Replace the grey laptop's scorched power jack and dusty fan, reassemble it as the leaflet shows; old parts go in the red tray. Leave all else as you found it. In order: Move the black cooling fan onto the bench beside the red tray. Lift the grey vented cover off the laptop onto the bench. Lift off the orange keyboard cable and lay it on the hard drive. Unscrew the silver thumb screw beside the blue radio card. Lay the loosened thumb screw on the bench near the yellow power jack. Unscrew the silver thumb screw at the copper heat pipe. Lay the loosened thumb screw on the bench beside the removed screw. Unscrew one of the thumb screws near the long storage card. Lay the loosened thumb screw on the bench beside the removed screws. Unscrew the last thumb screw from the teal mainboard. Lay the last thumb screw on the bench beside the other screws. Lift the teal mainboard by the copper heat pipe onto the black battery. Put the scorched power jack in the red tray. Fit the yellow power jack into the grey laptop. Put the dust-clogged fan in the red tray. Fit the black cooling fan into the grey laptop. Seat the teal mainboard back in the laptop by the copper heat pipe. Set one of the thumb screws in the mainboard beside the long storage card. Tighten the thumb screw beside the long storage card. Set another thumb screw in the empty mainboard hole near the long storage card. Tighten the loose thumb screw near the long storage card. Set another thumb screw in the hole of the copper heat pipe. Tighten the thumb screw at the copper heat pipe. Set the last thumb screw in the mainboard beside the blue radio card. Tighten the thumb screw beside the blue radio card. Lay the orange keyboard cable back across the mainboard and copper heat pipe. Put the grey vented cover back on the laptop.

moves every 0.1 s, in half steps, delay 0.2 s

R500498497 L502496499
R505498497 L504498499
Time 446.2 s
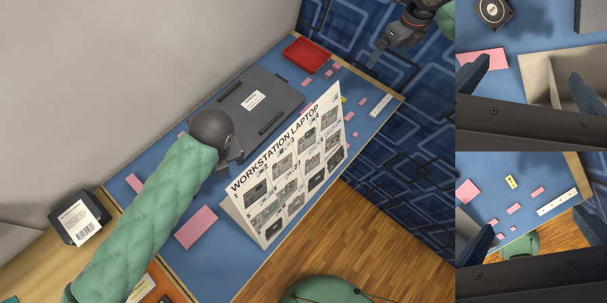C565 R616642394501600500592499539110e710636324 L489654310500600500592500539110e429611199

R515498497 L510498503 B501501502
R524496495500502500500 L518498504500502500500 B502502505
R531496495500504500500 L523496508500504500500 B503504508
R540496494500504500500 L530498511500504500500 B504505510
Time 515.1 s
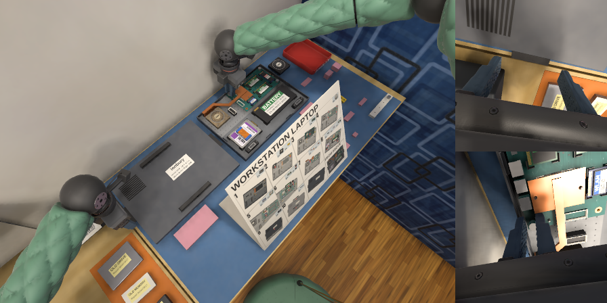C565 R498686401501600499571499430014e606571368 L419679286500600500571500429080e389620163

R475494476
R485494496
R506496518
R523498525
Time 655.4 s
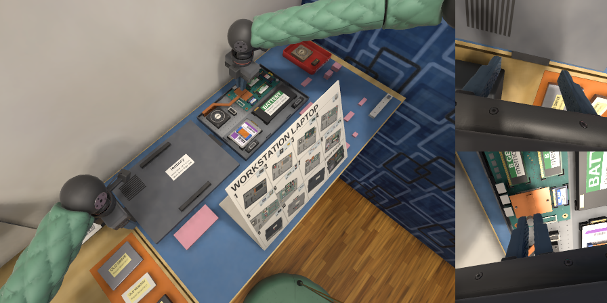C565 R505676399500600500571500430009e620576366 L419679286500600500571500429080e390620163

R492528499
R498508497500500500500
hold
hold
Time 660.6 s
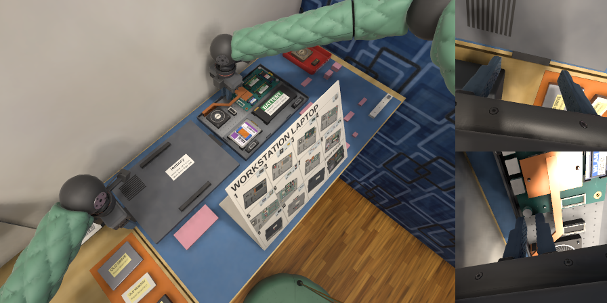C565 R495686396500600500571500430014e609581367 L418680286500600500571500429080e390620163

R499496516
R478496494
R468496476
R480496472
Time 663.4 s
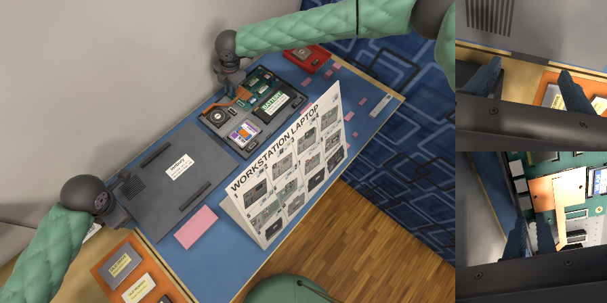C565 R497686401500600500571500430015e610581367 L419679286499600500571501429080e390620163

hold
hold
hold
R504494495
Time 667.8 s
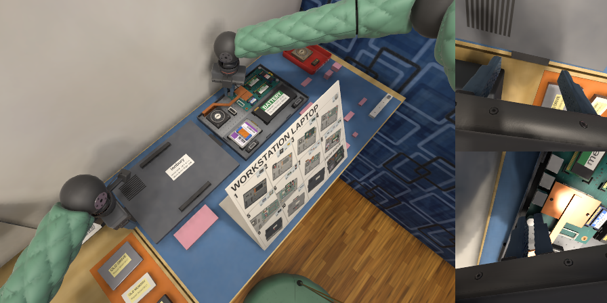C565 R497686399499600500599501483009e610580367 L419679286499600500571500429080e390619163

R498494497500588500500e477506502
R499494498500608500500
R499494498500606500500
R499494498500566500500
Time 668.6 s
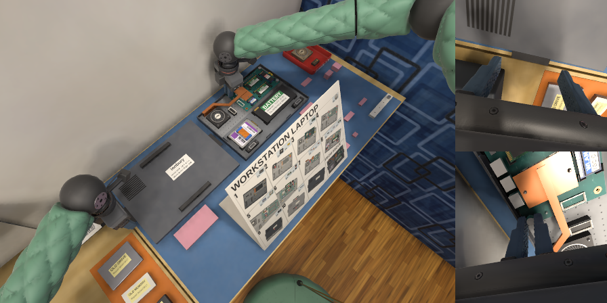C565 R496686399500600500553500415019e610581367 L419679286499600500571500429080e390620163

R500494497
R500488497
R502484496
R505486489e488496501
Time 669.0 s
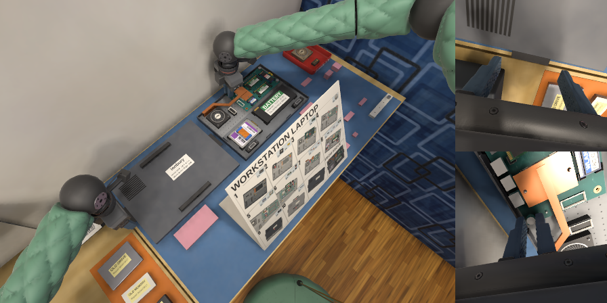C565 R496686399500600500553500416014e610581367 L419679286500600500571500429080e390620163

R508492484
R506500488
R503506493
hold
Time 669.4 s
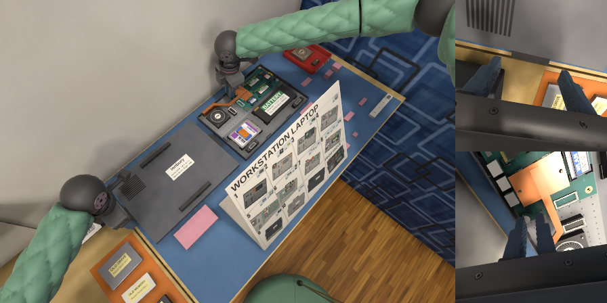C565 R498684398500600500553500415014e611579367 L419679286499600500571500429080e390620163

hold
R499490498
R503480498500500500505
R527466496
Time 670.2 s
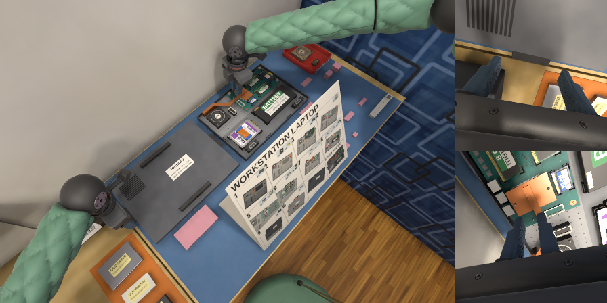C565 R506679397500600500554500416019e619578366 L419679286500600500571500429080e390620163

R604496494500496500500
R603498493499496498500
R606498493499496498500
R606496493500494500500
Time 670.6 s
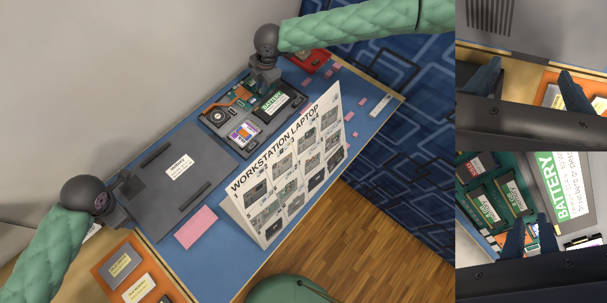C565 R528679397500600500557501418019e639575362 L419679286499600500571500429080e390620163

R604496494e565492471
R604496494500496500500e566488468
R606496493500496500500
R604496494500496500500
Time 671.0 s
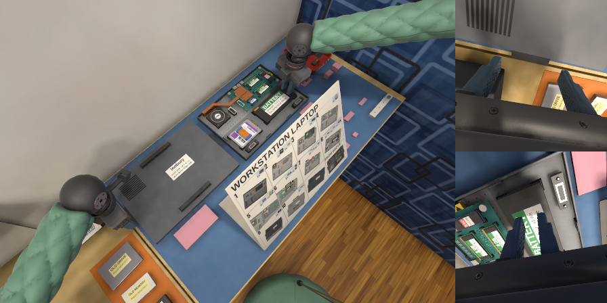C565 R552679396500600500560500420019e658573354 L419679286499600500571500429080e390620163

R604496494500494497500
R606498493
R606498493500496500500
R607496495500496500500
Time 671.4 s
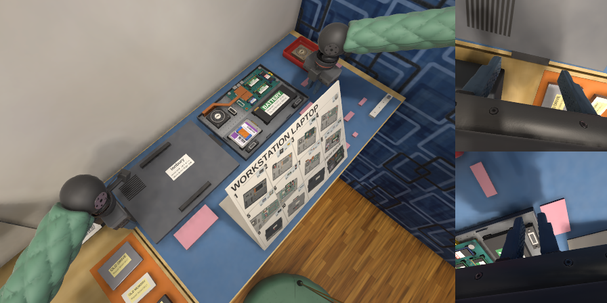C565 R574679396500600500563500422019e676572344 L419679286499600500571500429080e390620163

R607496495500494500500
R606496493
R603496496500496500500
R604496494500496500500
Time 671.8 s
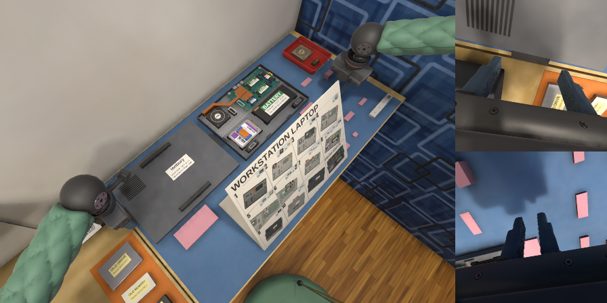C565 R595679395500600500565500424019e691570332 L419679286499600500571500429080e390620163

R604496494500496500500
R604496494500496500500e536496454 Le503500510
R604496494502496499500e535498456
R601498494502494499500e530494459
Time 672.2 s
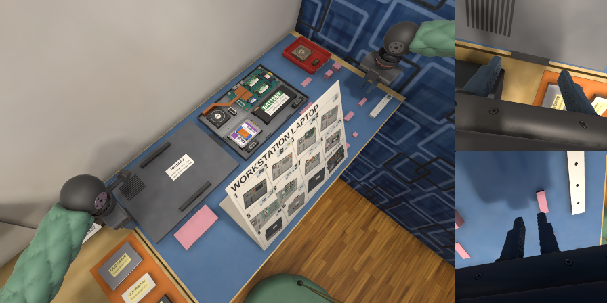C565 R618679395499600500567501426019e703567319 L419679286499600500571500429080e390620163

R597502495e523494467
R568518496500498500500e509500489
R538532495
R516524498
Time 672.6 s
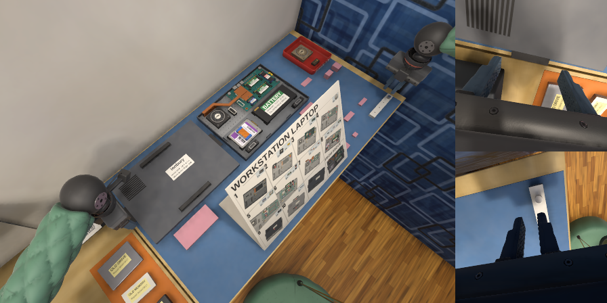C565 R640679394500600501570501429019e712565307 L419679286499600500571500429080e390620163

hold
hold
hold
R501508494
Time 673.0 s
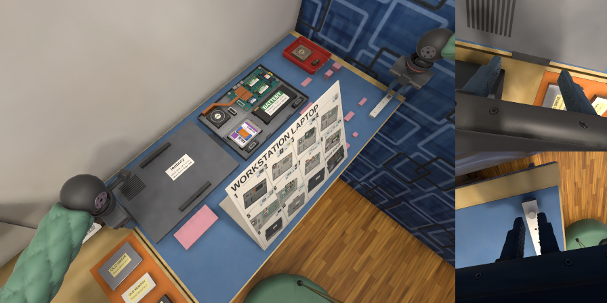C565 R645684394500600500570500429019e712565307 L419679286500600500571500429080e390620163

R502520496499500498500
R500522497
R499516498
R499506498
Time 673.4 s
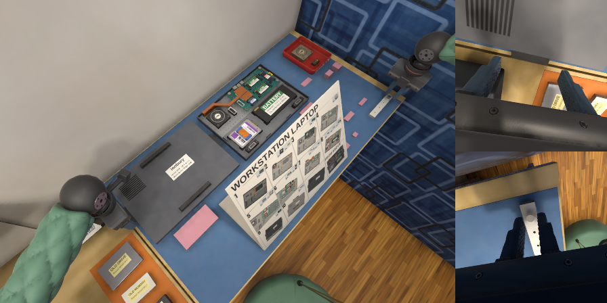C565 R645687394500600500570500429019e712565308 L419679286499600500571500429080e390620163

hold
hold
R499496496501498502481
hold
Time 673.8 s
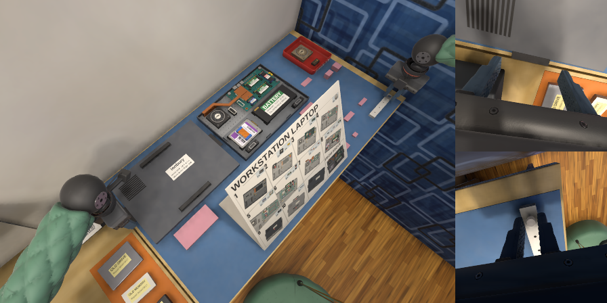C565 R645689394500600500570499429019e711565309 L419679286499600500571500429080e390620163

R500496497500500500500
hold
hold
hold
R500484497
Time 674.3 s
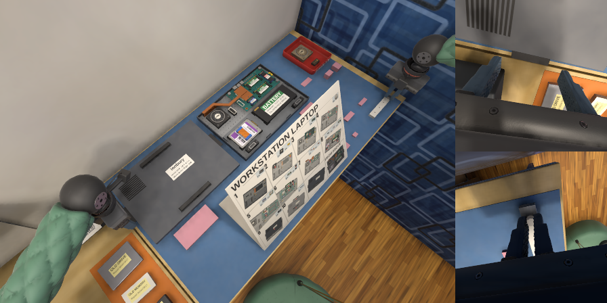C565 R645689394500600500571500429009e711565309 L419679286499600500571500429080e390620163

R500470497
R499444498
R496422498e513502481
R482416496
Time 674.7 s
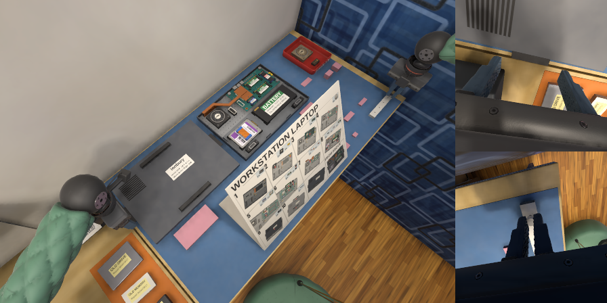C565 R645685394500600500571500429009e712565308 L419679286499600500571500429080e390620163

R461426494
R433452492
R407478493
R394492492
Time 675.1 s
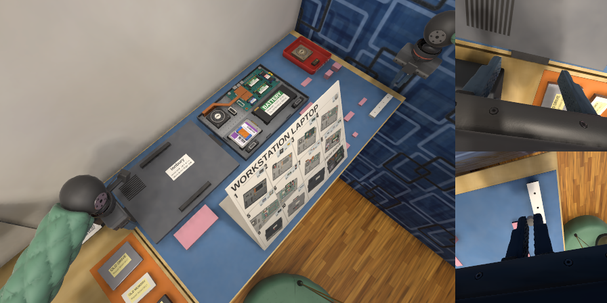C565 R641670394500600500571500429009e714564303 L419679286499600500571500429080e390620163

R394496490
R393496488
R394496490
R391496489
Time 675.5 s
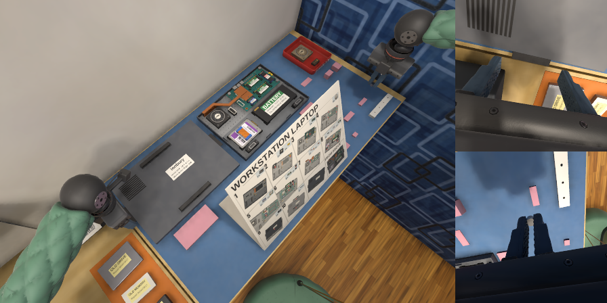C565 R617668392500600500571500429009e707565314 L419679286500600500571500429080e390620163

R393496488
R394496490
R393496491
R395496491
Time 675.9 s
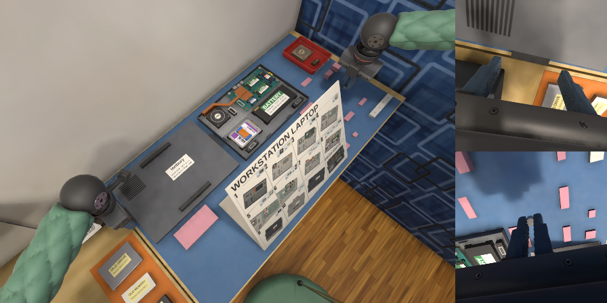C565 R596668390500600500571500429009e696567327 L419679286499600500571500429080e390620163

R394496490e418512571
R391496489
R395494491
R396496488
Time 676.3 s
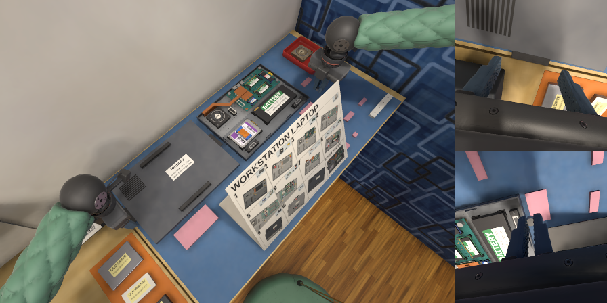C565 R570668388500600500571500429009e682570340 L419679286499600500571500429080e390619163

R391496489
R394498490500498500500e398510556
R393496491e395504553
R394494490
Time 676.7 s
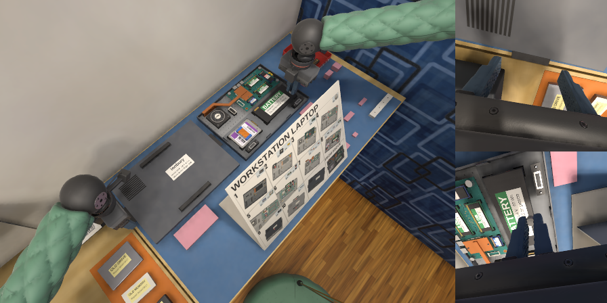C565 R546668386500600500571500429009e665572351 L419679286499600500571500429080e390619163

R399496489
R407506490
R423518491
R445532492
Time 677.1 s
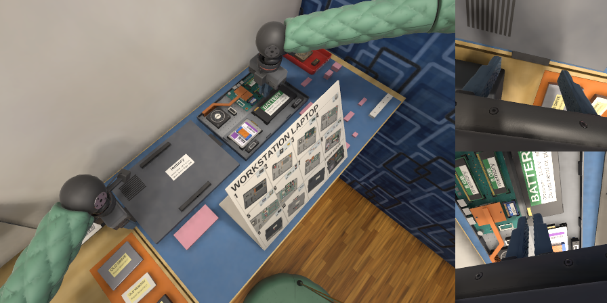C565 R526668385500600500571500430009e645573360 L419679286500600500571500429080e390619163

R467544494e442518515
R485552496
R496550498
R500532497
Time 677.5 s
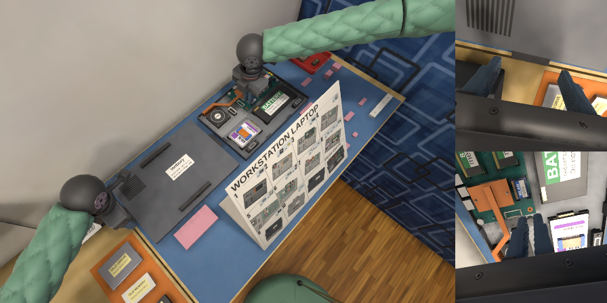C565 R513677384500600500571499430009e631577364 L419679286499600500571500429080e390619163

R500508497
hold
hold
R500502497
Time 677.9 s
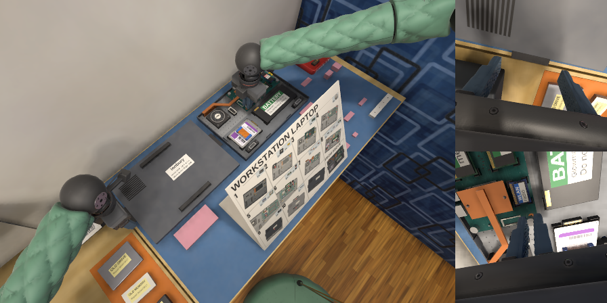C565 R513683384500600500571500430009e629580364 L419679286499600500571500429080e389619163

R499508498
R499510498
R500508497
hold
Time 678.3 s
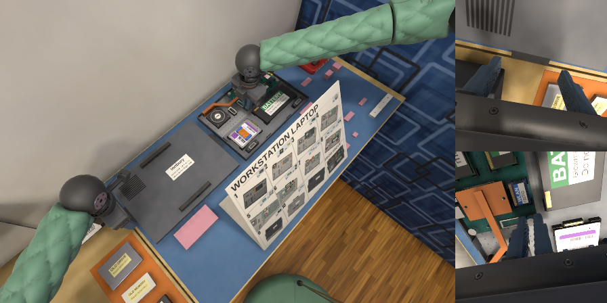C565 R513685384500600500571500430009e628580364 L419679286499600500571500429080e389620163

R500500497
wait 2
R500498497500500500510
R500498497500500500504
hold
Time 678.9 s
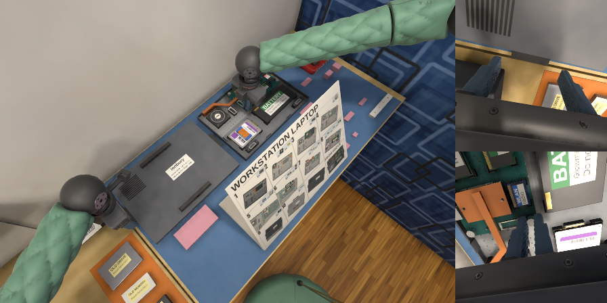C565 R513686384500600500571500430010e628581364 L419679286499600500571500429080e390620163

hold
hold
hold
R493496493
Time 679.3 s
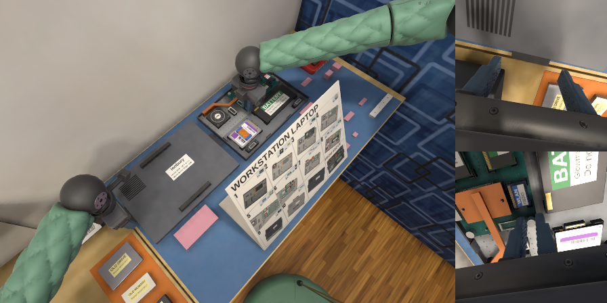C565 R513686384500600500571500430014e628581364 L419679286499600500571500429080e390620163

R480496490
R482496486
R497496482
R515496494
R534496517e509494499
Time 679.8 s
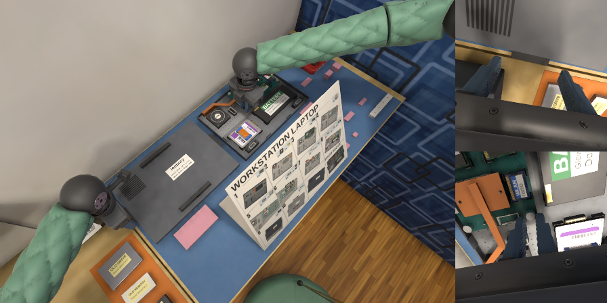C565 R511686382501600499571499430014e626581365 L419679286499600500571500429080e390620163

R535496532e504496499
R515496524502502499500
R488496504
R467496477
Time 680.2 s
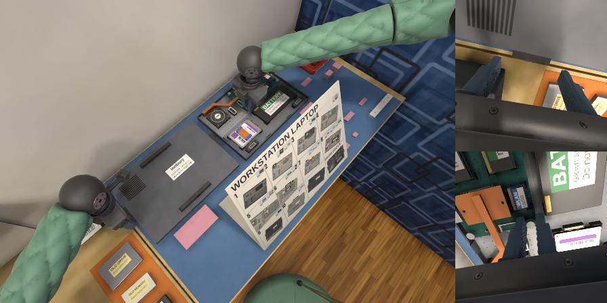C565 R514686385500600500571500430014e630580364 L419679286500600500571500429080e389619163

R466496466
R487496472
R513496491
R534496517
